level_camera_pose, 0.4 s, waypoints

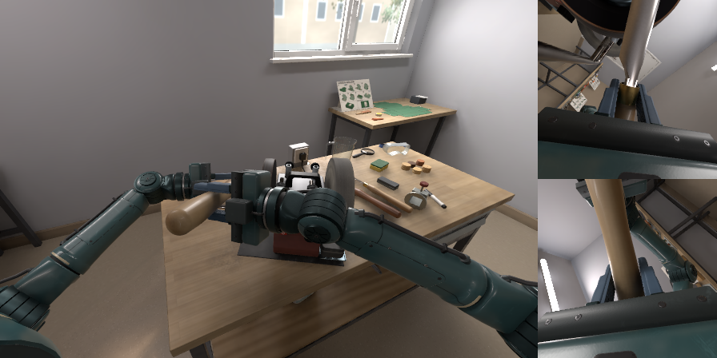R -116 242 314, -91 15 38, -2 91 -42, 34. L -71 315 472, 98 8 20, -2 -90 44, 26. Base. Head 16 32. Camera 638, 0 54 84, 100 0 0
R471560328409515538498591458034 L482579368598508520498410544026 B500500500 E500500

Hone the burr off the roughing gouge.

R471561328409515538497590457000 L483581367598509518500412547000
